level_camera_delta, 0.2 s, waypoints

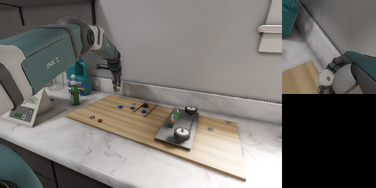R -144 283 886, 0 100 0, 11 0 99, 34, tips 16 21 124, 24 70 125, 7 70 126. Base. Camera 362, 1 34 94, 100 -3 0

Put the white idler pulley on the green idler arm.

R518461478500503500485t501509498i500495499m500494498 B500500500
